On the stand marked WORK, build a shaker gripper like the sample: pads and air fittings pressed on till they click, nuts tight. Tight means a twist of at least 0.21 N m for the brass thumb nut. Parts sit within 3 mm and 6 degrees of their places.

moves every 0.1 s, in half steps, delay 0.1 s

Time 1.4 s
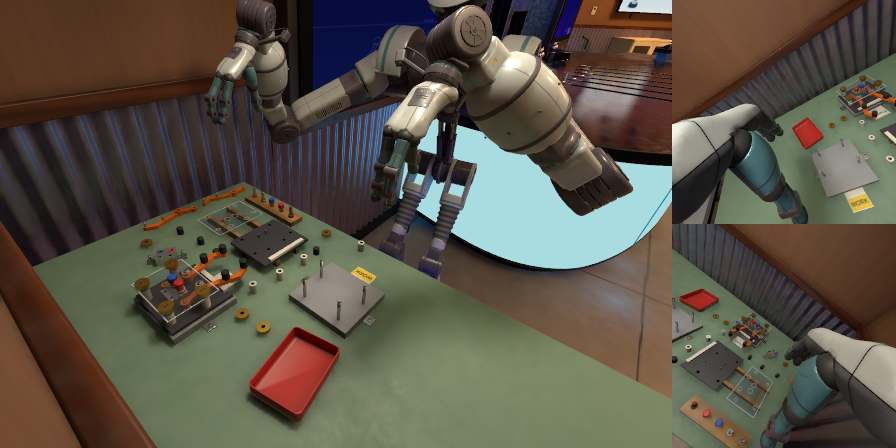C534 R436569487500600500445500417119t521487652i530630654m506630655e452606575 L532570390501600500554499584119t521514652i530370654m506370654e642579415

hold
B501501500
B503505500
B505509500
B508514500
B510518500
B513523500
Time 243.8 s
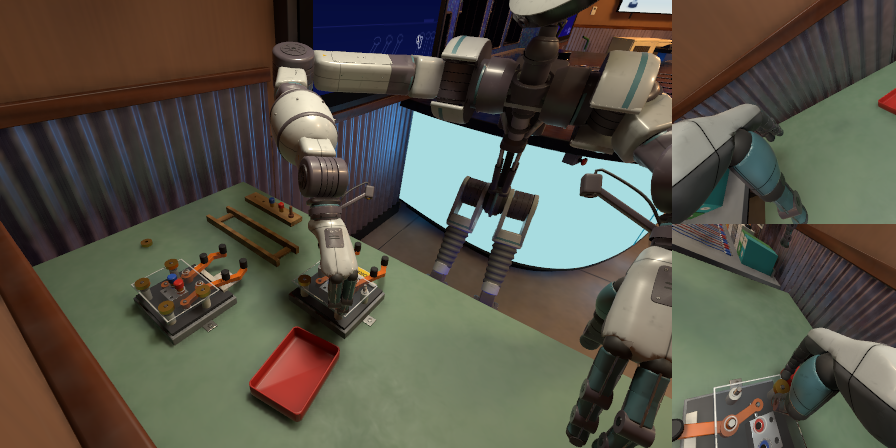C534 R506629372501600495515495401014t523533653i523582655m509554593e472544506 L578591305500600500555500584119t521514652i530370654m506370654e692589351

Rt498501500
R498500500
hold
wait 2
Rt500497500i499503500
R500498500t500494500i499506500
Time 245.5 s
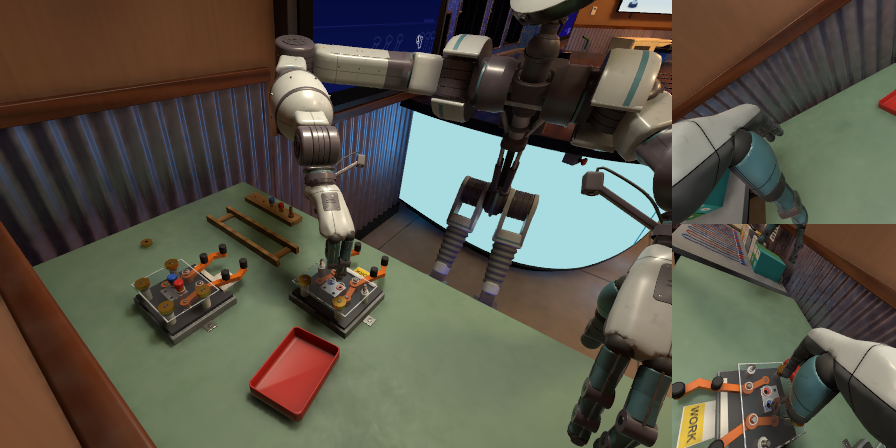C534 R503621395500600497524497403022t521528653i522588655m509554593e471543530 L578592306500600501555499584119t521514652i530370654m506370654e692589351

R487514622502488500500e516518623
R489520625504488499500e522516616
R489520625504488499500
R487514622502488499500
R489520625504486499500
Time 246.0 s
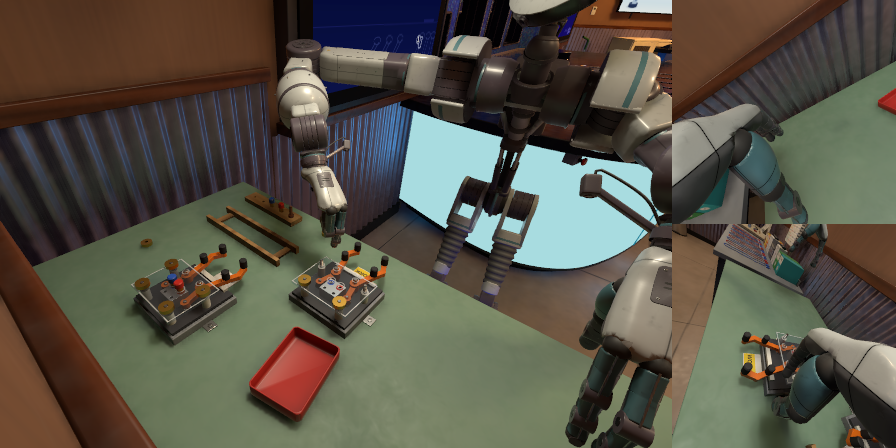C534 R500625429500600497535498406022t521528653i522588655m509554593e478548564 L578591305500600500555500584119t521514652i530370654m506370654e692589351

R488522619504484499500
R490528602504486499500
R492536585504492499500
R496538552502494499500
R496536526
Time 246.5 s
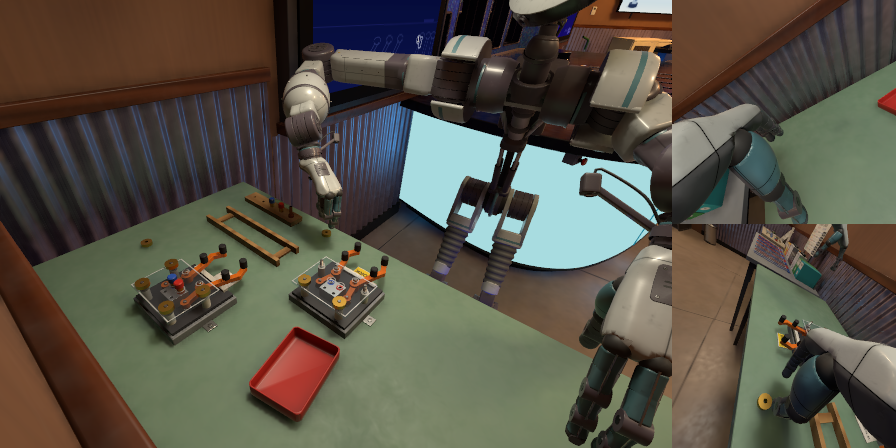C534 R498633454500600499544499410022t521528653i522588655m509554593e489552585 L578591306500600500555500584119t521514652i530370654m506370654e692589351

R498522508
R500508502502500500500
hold
hold
R500500500
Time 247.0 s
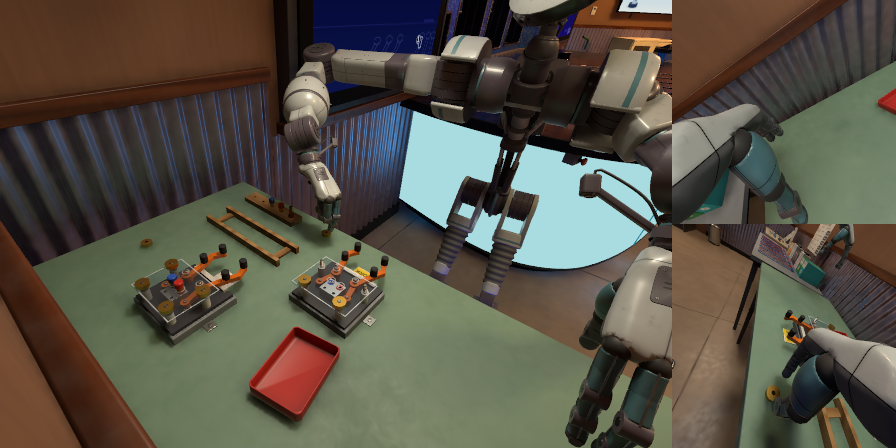C534 R497635455500600500545500410022t521528653i522588655m509554593e489552585 L578591305500600500555500584119t521514652i530370654m506370654e692589351

hold
hold
R500500498
hold
hold
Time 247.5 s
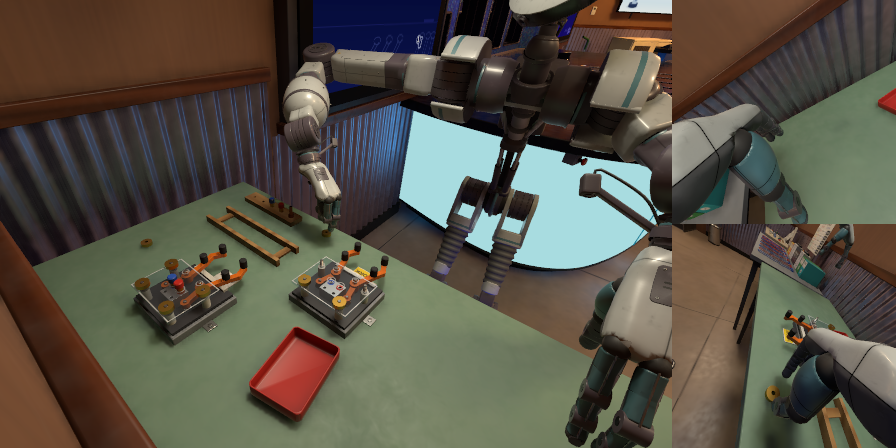C534 R497635454500600500544500410022t521528653i522588655m509554593e489552585 L578591305500600500555500584119t521514652i530370654m506370654e692589351

hold
R500512500
R500522498
R500534498
R500538498
R500532500
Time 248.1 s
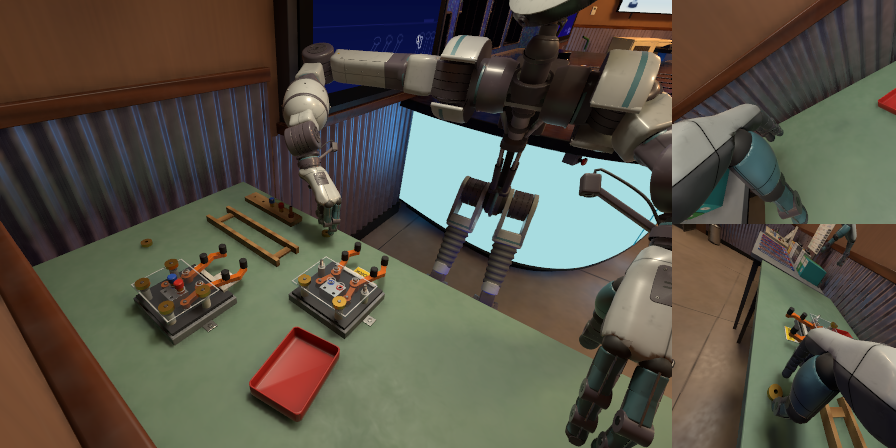C534 R497640454500600500544500410022t521528653i522588655m509554593e488552583 L578591305500600500555500584119t521514652i530370654m506370654e692589351

R500520500
R500510500
hold
hold
hold
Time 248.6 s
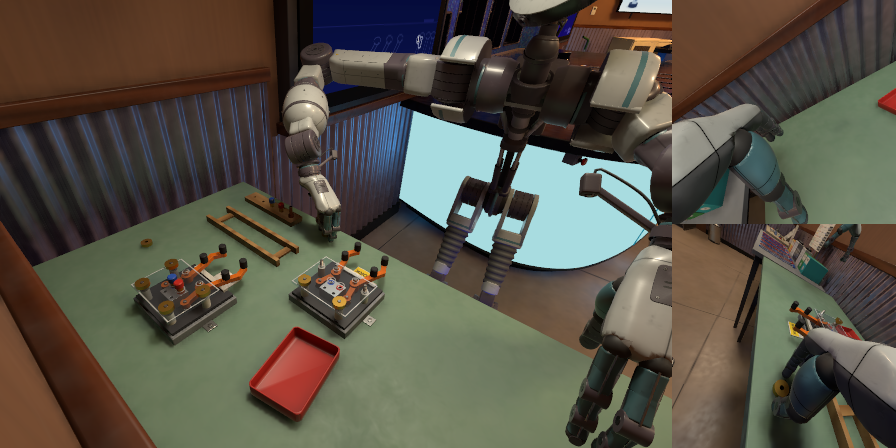C534 R498645454500600500545500410022t521528653i522588655m509554593e487552582 L578591305500600500555500584119t521514652i530370654m506370654e692589351

Rt500505500i500496500
Rt501506500i501495500
Rt501506500i501495500
Rt500505500i501494500
Rt500504500i500495500
Rt500504500i501494500
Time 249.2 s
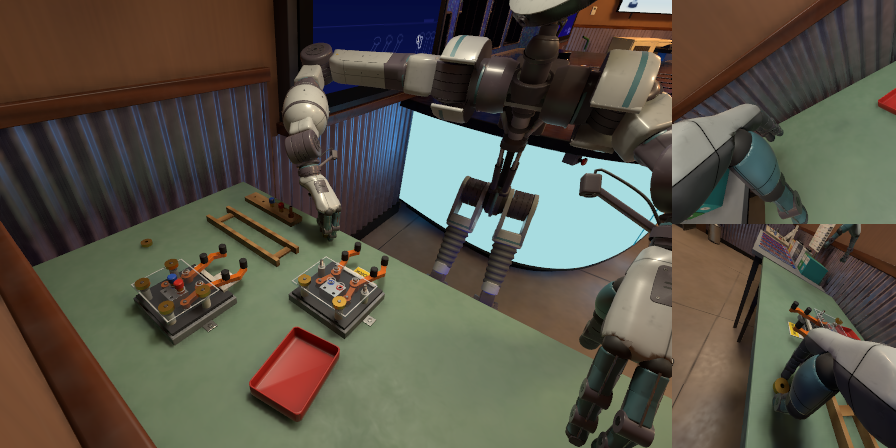C534 R498644454500600500545500410013t521535653i523582655m509554593e487552582 L578591305500600500555500584119t521514652i530370654m506370654e692589351

Rt500502499i500496499
Rt500507498i501492498m500500497
Rt501513496i502487496m500499496
Rt501514496i502486496m500499496
Rt501514496i502486496m500500496
Rm500500496
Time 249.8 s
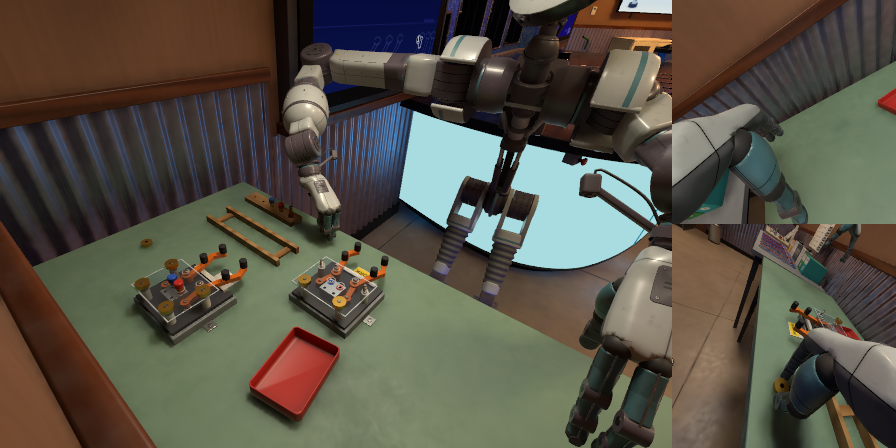C534 R498645454500600500545500410009t521537653i523580655m509554589e487552582 L578591305500600500555500584119t521514652i530370654m506370654e692589351

Rm500500496
Rt502513497m500500496
hold
R500494502m500500496
R500480500
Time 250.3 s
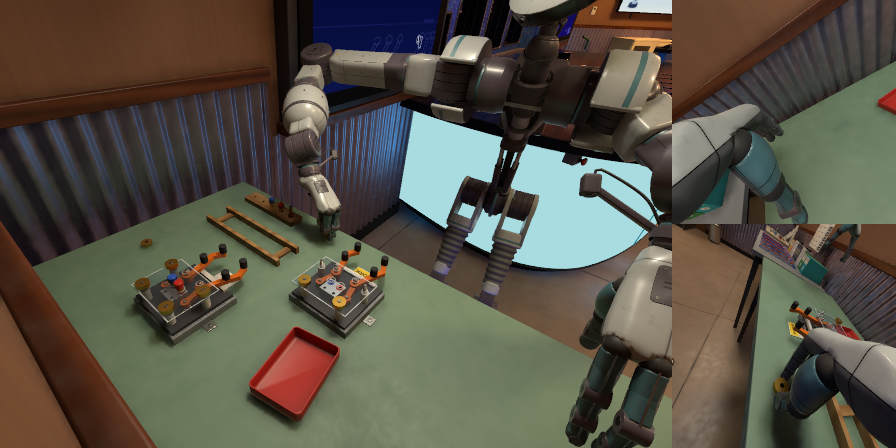C534 R498645454500600500545500410009t521537653i523580655m509554583e487552582 L578591305500600500555500584119t521514652i530370654m506370654e692589351

R499460485500502500500t501509498i501490498m500501497
R497442460500504500500t501506499i501494499
R496438431500506500500m500502499
R495446406502506500500m500501500e457482420
R495454392502506500500
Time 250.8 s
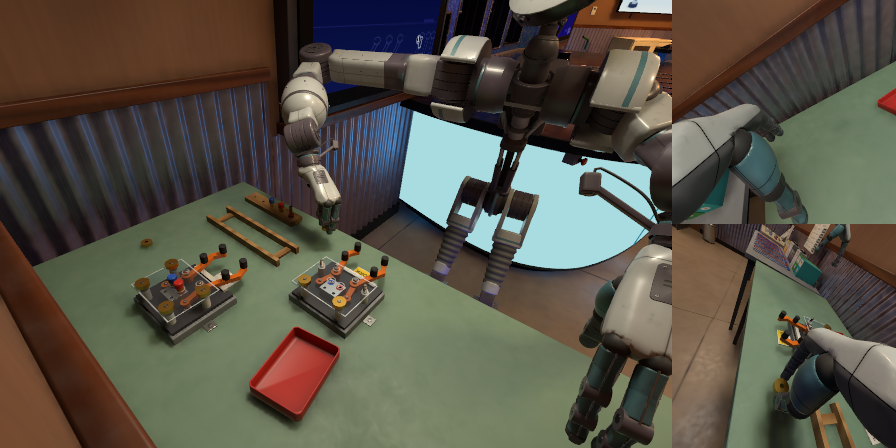C534 R497633446500600499542499409011t521536653i523580655m509555579e485551578 L578591306500600500555500584119t521514652i530370654m506370654e692589351

R494452388500508500500
R495454390500508500500t501508498i501492498
R494456394498506501500t501509498i501491498
R495468400498506501500t502511497i502489497m500500499e479476409
R496488413498508500500t502512497i502488497e484480418
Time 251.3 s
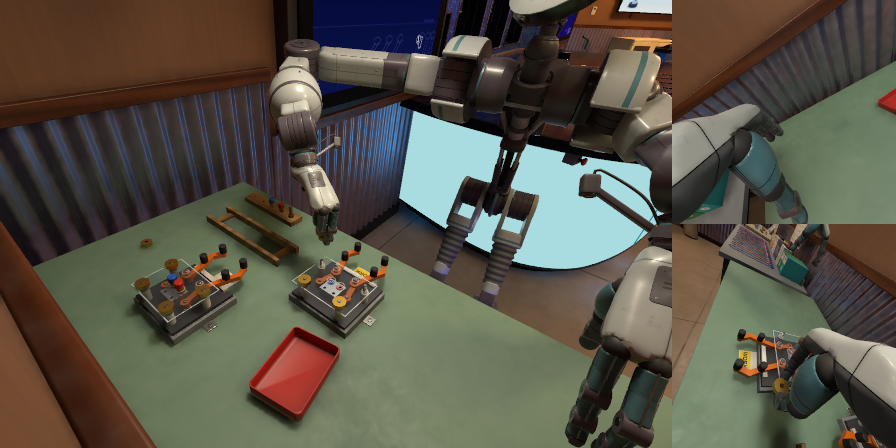C534 R496621417500600500536500407011t521536653i523580655m509556579e474545550 L578591305500600500555500584119t521514652i530370654m506370654e692589351

R498508440t502513496i502487496
R500530475500504500500t502514496i502486496
R499526496
R499512504t501511497i501489497
R499502504498500501500t501507498i501493498
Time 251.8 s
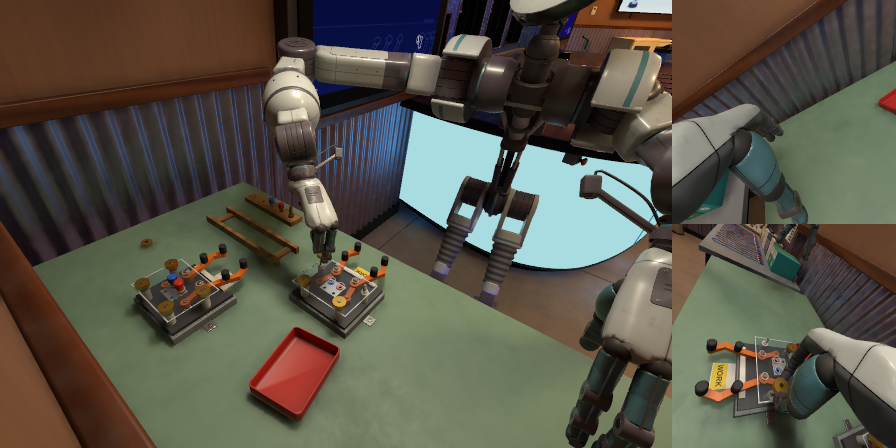C534 R495623403501600501532500405010t522537653i523580655m509556579e472544537 L578591305500600500555500584119t521514652i530370654m506370654e692588351

Rt501506499i501494499
Rm500500501
hold
hold
R498504501498500500500
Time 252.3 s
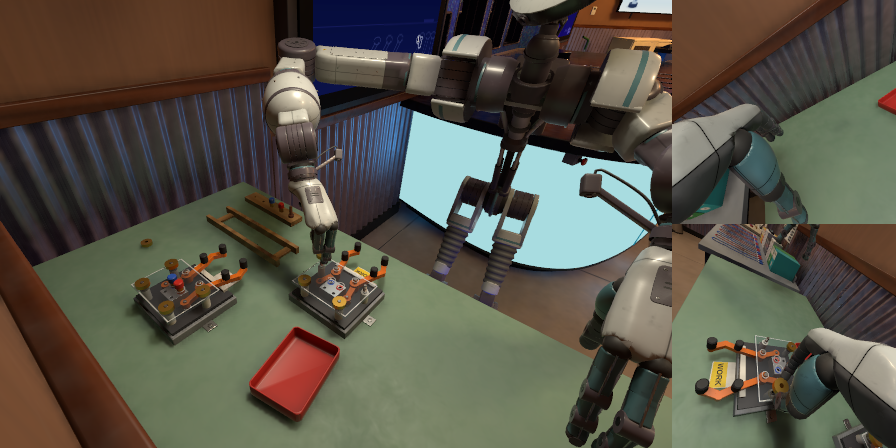C534 R495623404500600500532500405011t522536653i523580655m509556579e472544537 L578591305500600500555500584119t521514652i530370654m506370654e692588351

R496506501495500497500
R498506501
R500506500
R500506500
R500506500
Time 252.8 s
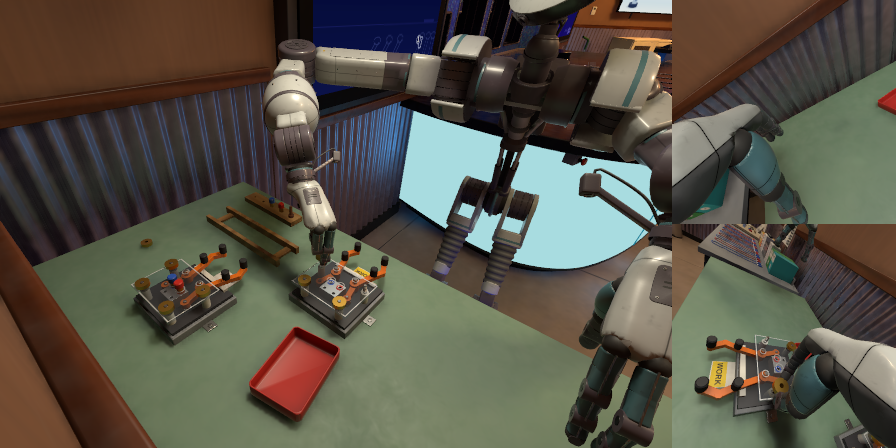C534 R495625404502600497532497405011t522536653i523580655m509556579e472545538 L578591305500600500555500584119t521514652i530370654m506370654e692588351

R500506500
R500508500
R500510500
R500510500
R500508500
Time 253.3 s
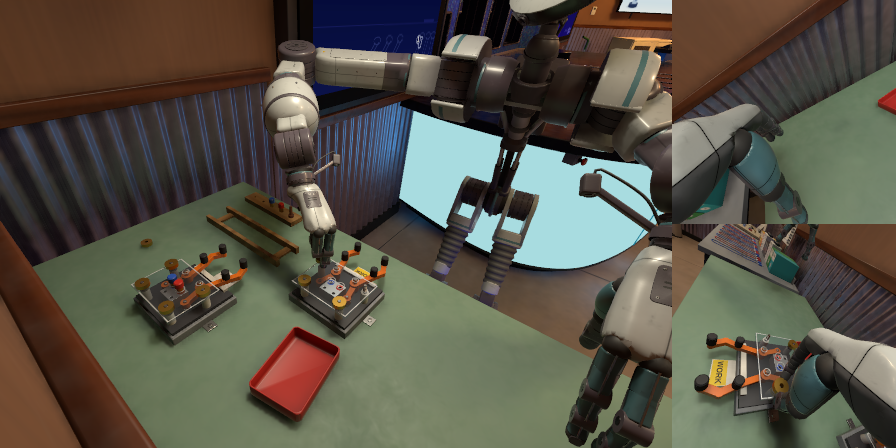C534 R495627404502600497532497405011t522536653i523580655m509556579e472546538 L578591305500600500555500584119t521514652i530370654m506370654e692588351

R500504500
R500502500
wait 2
R498502508498500500500t501505499i501495499
R495500513496500501500t500502500i500498500
R475502510t500499500i500499500
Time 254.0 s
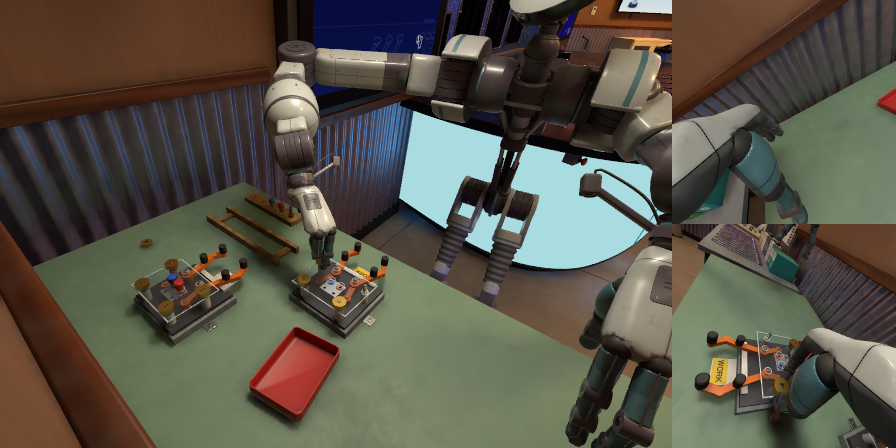C534 R494628404502600496532496405011t522537653i523582656m509556579e472547540 L578591305500600500555500584119t521514652i530370654m506370654e692588351

R459502500t500497500i500498499e500498500
R475502474i501498499e495494468
R507500452t500497500i500500499e494492449
R534500471t500499500m500499506
R545496502i499500500m500498509
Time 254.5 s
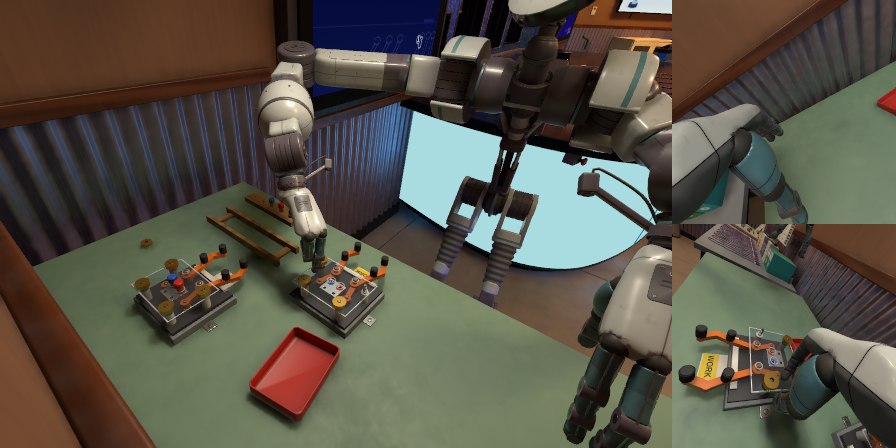C534 R491628399501600496532495405014t522534653i523582655m509556580e472545534 L577591306500600500555500584119t521514652i530370654m506370654e692588351

R553500521m500499509
R555498521m500499504
R531498534t512510500m500500502
R498500545t509512499
R469502526t502504500m500501502
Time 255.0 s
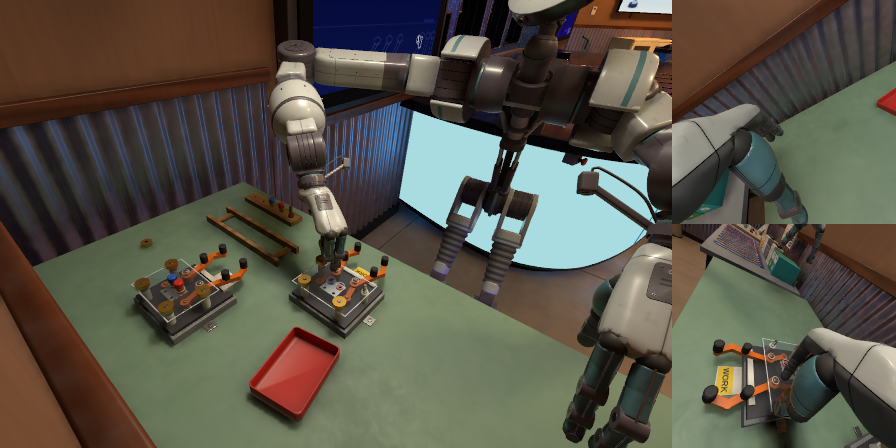C534 R500628406501600495532495406014t522534653i523582655m509554589e473546542 L578591305500600500555500584119t521514652i530370654m506370654e692589351

R453500497t498500500m499501502e500496500
R446500485t497498500m499500502
R446502483i500494499
R475504467i500492499m500500501
R508500450500500500500i501496499
